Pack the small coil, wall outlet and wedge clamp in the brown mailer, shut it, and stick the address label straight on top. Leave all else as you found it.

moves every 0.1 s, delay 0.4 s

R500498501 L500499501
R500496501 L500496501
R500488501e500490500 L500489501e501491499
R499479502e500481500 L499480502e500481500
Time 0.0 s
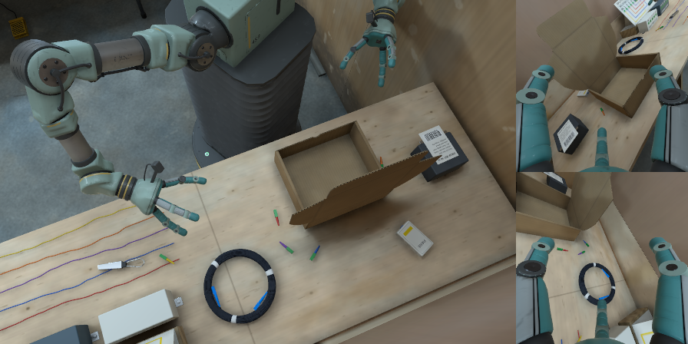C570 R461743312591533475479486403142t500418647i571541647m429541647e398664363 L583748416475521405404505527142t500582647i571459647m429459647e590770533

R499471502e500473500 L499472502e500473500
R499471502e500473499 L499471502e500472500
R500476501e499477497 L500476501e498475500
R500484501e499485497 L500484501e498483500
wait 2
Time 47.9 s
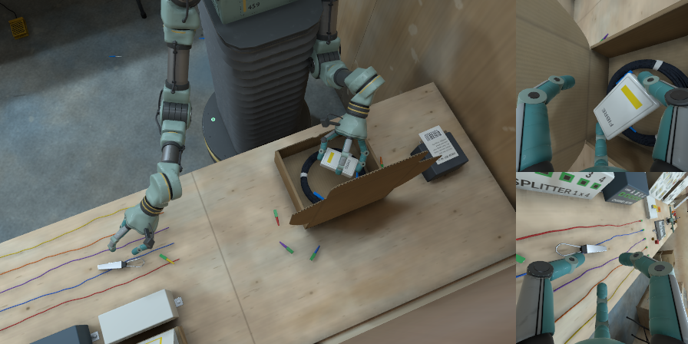C570 R406786298440560447420460544058t500463647i532518646m468519647e439773396 L560771353475561425427540556105t500565646i546474647m447466646e560781448

L501541497
L502539498
L502534499
L502527500
L501521501
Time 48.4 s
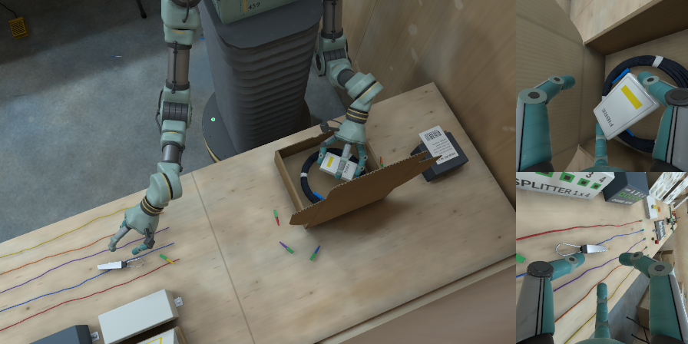C570 R406786298440560447420460544058t500463647i532518646m468519647e439773396 L561779351475561425427540556105t500565646i546474647m447466646e562783452

L501517501
L500512501t500497500m503503500
L500507502t500499500m500500501
Lt500502500i501499500m499499500
Lt500503500i503498500m498499500
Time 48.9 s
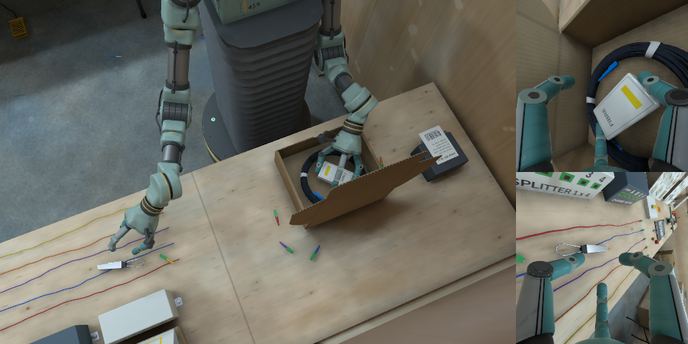C570 R406786298440560447420460544058t500463647i532518646m468519647e439773396 L561794350475561425427540556105t500565646i546474647m447466646e562786458

Lt500504500i504498500m497499500
Lt500506500i511494500m493497500
Lt500508500i516491500m490496500
Lt500505500m494499500
L501499501m495500500
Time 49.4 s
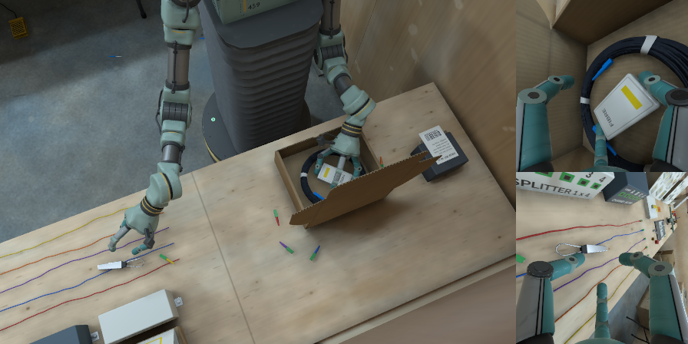C570 R406786298440560447420460544058t500463647i532518646m468519647e439773396 L561798350475561424427540556109t500567646i547473647m445465646e561787459

Lm496500499
Lt500499500
Lm497499499
R501498501
Lm496499499
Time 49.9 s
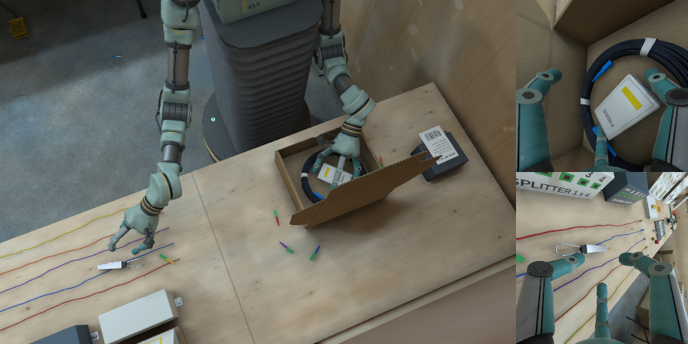C570 R406786298440560447420460544058t500463647i532518646m468519647e439773396 L561797350475561425427540556131t500574646i563464647m437463647e561786459

Lt500499501
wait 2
R493504494 L502487505m495499499
R484510486 L504474509
R474519477500499500500 L507457513500501500500m496498499
R469524474 L510450515m501500500e513493487
R471527476 L517445516501502500500m503500501
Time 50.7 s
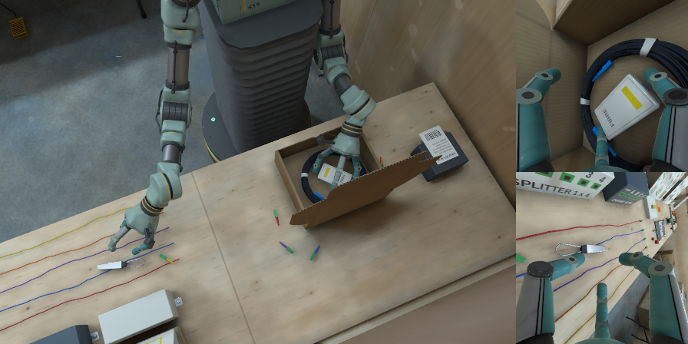C570 R406786298441560447420460544058t500463647i532518646m468519647e439773396 L561797351475561425427540556131t500573647i563464647m436464647e561786459

R476526480499499500500 L526446517501503499500m504501501
R483522486 L538451518502503499500
R489516490t500504500i497498500m504498500 L547458520502503499500
R494511496t500503499m504498499 L553466522502503500500e556480499
R498506499t500506498i492496498m508495497 L555471524501503500500e555480506
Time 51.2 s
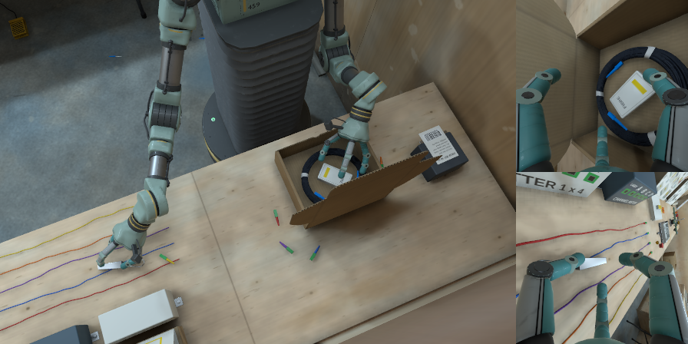C570 R394797287441561447420460544058t500463647i532518646m468519647e431765389 L566777356474561426429540558132t500573647i563464647m435463647e569783455

R500504502t500505500i496498500m504497500 L555475525501503500500e552480512
R502502502t500507501i494496501m506496501 L554477525e551479514
R502502503t500509501i493496501m507496501 L547479522501502500500e543479513
R502502503t500502500i496498499m504498499 L538482518501502500500e534482510
R501502504t500506498i490494497m509495497 L523487511
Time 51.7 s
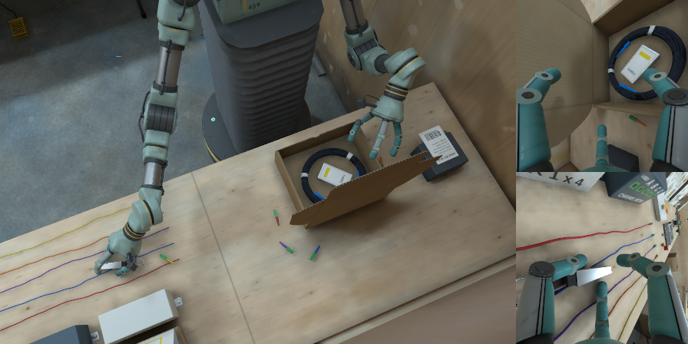C570 R391803284441560446419460544045t500469645i526515645m474515645e430762387 L588762365471563428432539562131t500573647i563464647m436463647e593775455

R501502503t500509496i486492494m514492494
Rt500510497
Ri491495496
Rt500503500i499500500m502496499
Rt500499501i505503503m497497501
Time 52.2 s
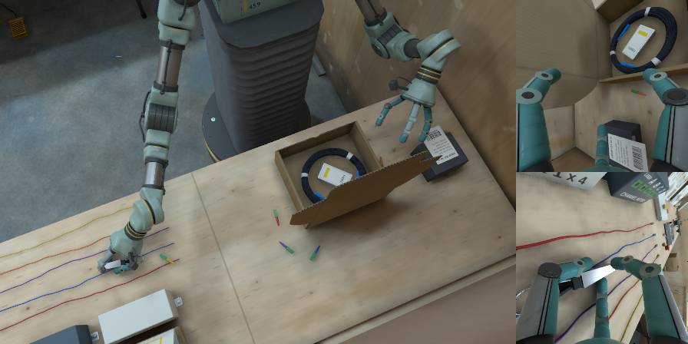C570 R392804285441560446419460544028t500477645i518511645m481511645e430763387 L603756372470564430433538564131t500573647i563464647m436463647e606769460

Rm497496501
Rt500501500i503501502m500495500
Rm503496498
Rt500503500i497498500m505495498
Rt500504499i496498498m506495497
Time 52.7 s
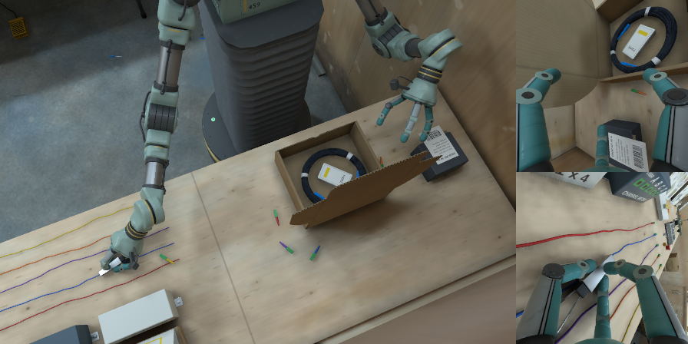C570 R392804285441560446419460543018t500481644i512507643m485510645e430763387 L603756372470564430433538564131t500573647i563464647m436463647e606769460

Rt500505499i495497498m507494497 L499499501
Rt500505497i495497497m508493495
Rt500502500i501501501m503495498
Rt501500500i504503502m500495499
hold
Rt500502499i502501501m502494498
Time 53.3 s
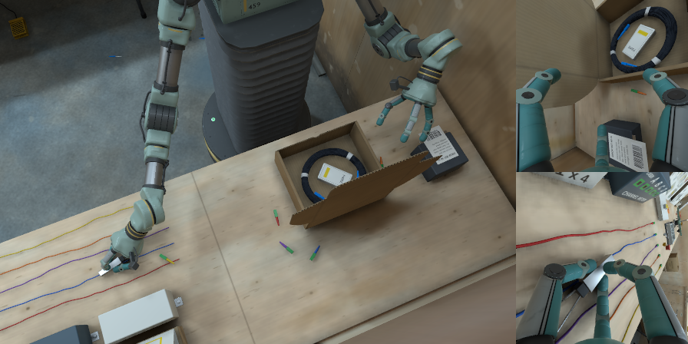C570 R392804285441560446419460543013t500482645i508504642m487510645e430763387 L603756372470564430433538564131t500573647i563464647m436463647e606769460

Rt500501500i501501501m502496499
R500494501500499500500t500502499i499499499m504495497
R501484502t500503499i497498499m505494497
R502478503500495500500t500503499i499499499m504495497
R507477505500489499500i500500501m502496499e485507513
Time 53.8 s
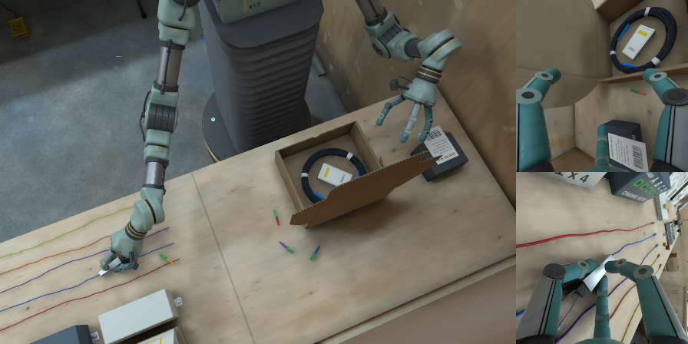C570 R392804285441560446419460543017t500482645i511507644m485509645e430763387 L603756372470564430433538564131t500573647i563464647m436463647e606769460

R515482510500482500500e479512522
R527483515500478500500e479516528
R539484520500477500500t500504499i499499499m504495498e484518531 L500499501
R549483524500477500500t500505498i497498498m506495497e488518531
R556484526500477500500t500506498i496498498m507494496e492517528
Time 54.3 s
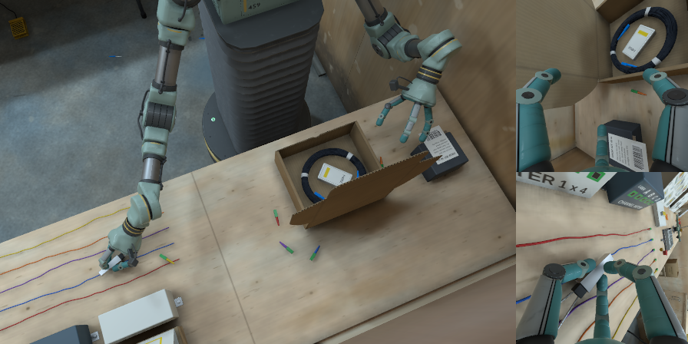C570 R394798286448561440415460534016t500481645i511506644m485508645e426766392 L603756372470564430433538564131t500573647i563464647m436463647e606769460

R560485527500478500500t500507497i496498498m508493496e496515525
R561486528500479500500t500508497i496498498m509492495e500513521
R562487528500481499500t500508496i496498497e503511518
R562487528500482499500t500510496i496498498m509491494e506510515
R562488528500482499500e508509512
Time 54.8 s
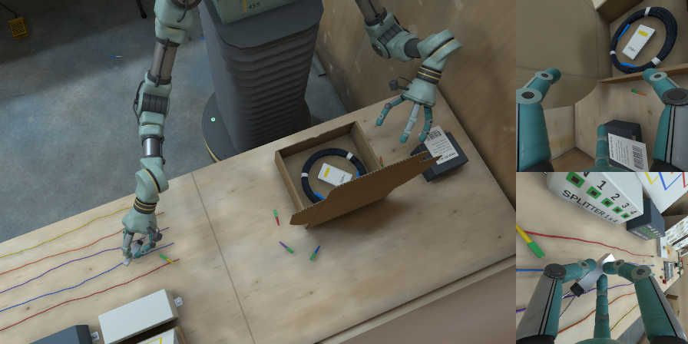C570 R415791295471560426408460503013t500482645i507504642m486509645e420774406 L603756371470564430433538564131t500573647i563464647m436463647e606769459

R562487528500482500500i499499500m508489494e509509509
R561488528500482500500e511508506
R561488528500483500500e513507504
R561488528500483500500e515506502
R561488528500483500500t500506498i504502502m504491497e516505500
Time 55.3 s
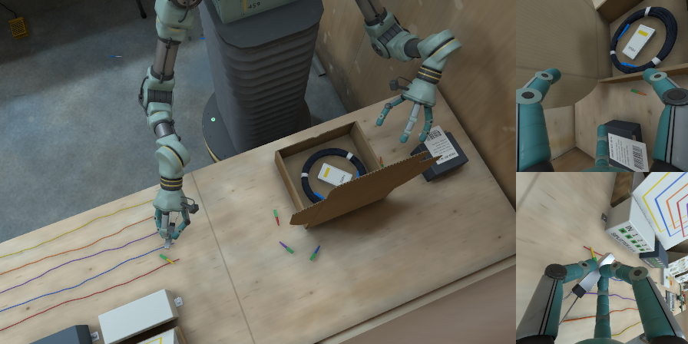C570 R440787305491561421410461480009t500483645i503502640m487509645e422778412 L603756371470564430433538564131t500573647i563464647m436463647e606769459

R562488527500482500500e517504498
R561489527500482500500i503502502e519504497
R561489527500482499500t500504498i504502502m501494498e520503495
R561490527500482499500i503502502e521503494
R561490527500482499500e522502493
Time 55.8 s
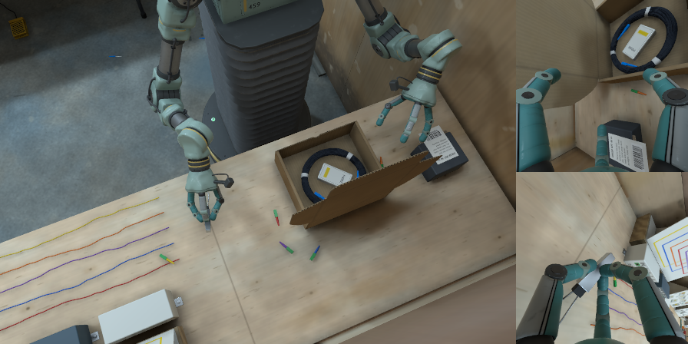C570 R467782317511560421418460458010t500482646i505503641m487509645e427781415 L603756372470564430433538564131t500573647i563464647m436463647e606769459

R561490527500482500500m504495498e524500492
R561490527500481500500e525499491
R561492528500481500500e526499490
R561493528500481500500e526498490
R561494528500481500500
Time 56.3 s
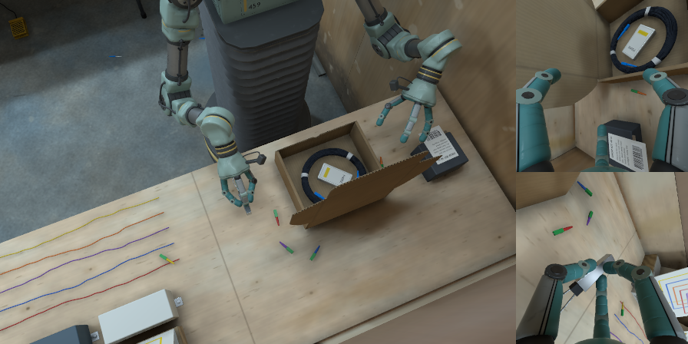C570 R495778328532560427432460438015t500482646i509505644m484508646e435783413 L603756372470564430433538564131t500573647i563464647m436463647e606769459

R561494527500480500500
R561497527501480500500 L499498501
R561498527501481499500
R562500527500482499500
R561501527500483499500
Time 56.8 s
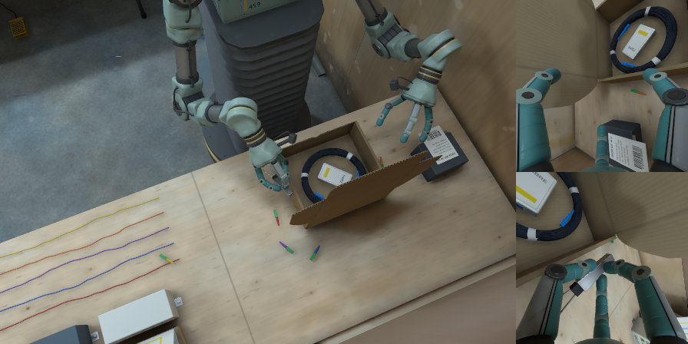C570 R522775340550560438452460422015t500482646i509506644m484508646e447783410 L603756372470564430433538564131t500573647i563464647m436463647e606769459

R558502525500484500500
R552502523500486500500i499499499m507494496
R538502517500489500500t500505498i498498499m508494496
R521500510t500507497i496498498m510493495
R506499504t500506498i498499499m507494496
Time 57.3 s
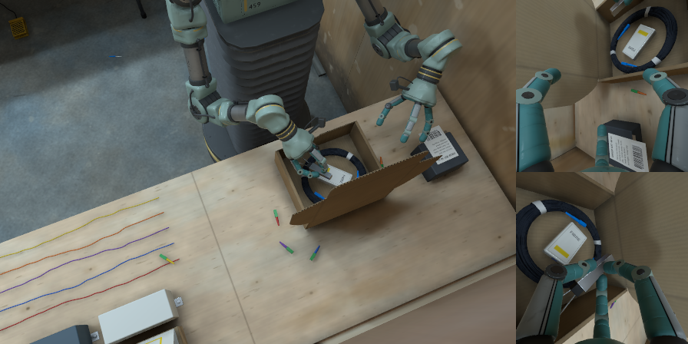C570 R553776353566561456477460411015t500482646i509506644m484508646e463780407 L603756372470564430433538564131t500573647i563464647m436463647e606769460

Rt500504499i502501501m503495498
Rm502494498
hold
hold
hold
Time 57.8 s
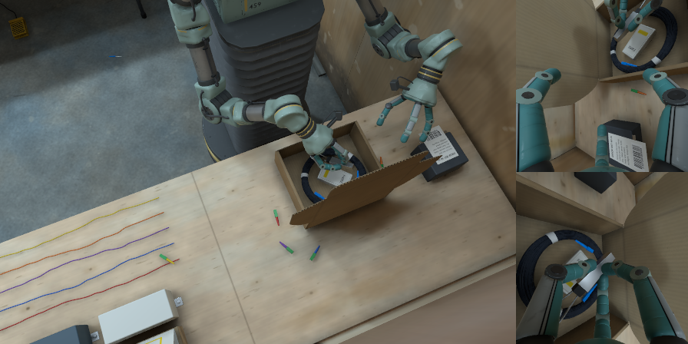C570 R563777357570561463486460409012t500482646i507504642m487509646e469779406 L603756372470564430433538564131t500573647i563464647m436463647e606769460

R498498500
hold
hold
R499510497
R501522494
R501536493
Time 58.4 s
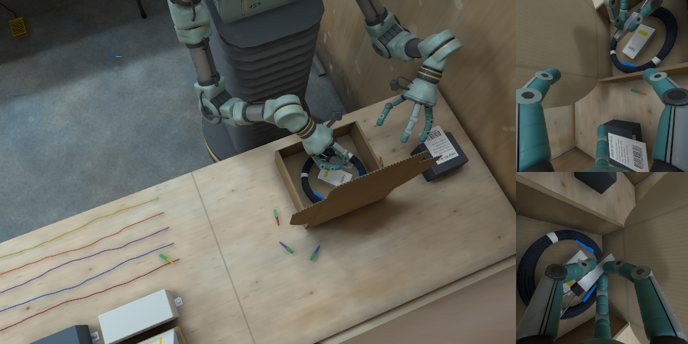C570 R563777357570561463486460409014t500482646i509505644m486508646e469779406 L603756372470564430433538564131t500573647i563464647m436463647e606769460

R501540494
R500537496
R499530498
R499522499
R499517500t500504498m502496499
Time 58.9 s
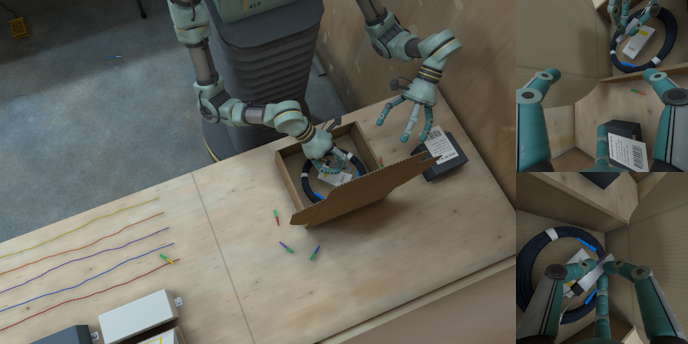C570 R564785355570561463486461409014t500482646i509505644m486508646e466781408 L603756372470564430433538564131t500573647i563464647m436463647e606769460

R499511501t500501499m501499499
Rt500499500m499500500
R498502501t500497501i502501500m498500500
Rt500496500i504502500m496500500
Rt500494501i505503501m496501500
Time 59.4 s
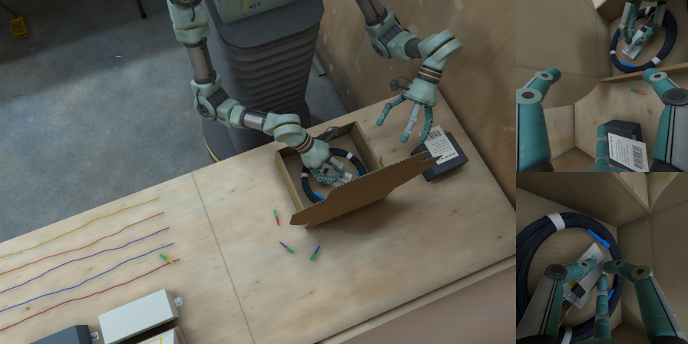C570 R564797354570561463486460409014t500482646i509505644m486509646e464782411 L603756372470564430433538564131t500573647i563464647m436463647e606769460

Rt500492501i508505502m494502500
Rt500491501i508505502m494503500
Rt500490502i507504502m494503501
Rt500490502m494502501
hold
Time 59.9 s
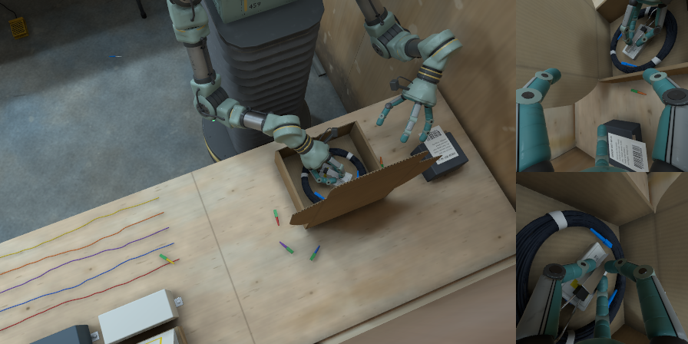C570 R564798354570560463486460409019t500481645i512507644m483510646e464782411 L603756372470564430433538564131t500573647i563464647m436463647e606769460

Rt500491503m495501502
Rt500497501i498499499m500499500
Rt500503500i493496497m506495498
Rt500508498i488493495m512492495
Rt500508498i489494495m512492495
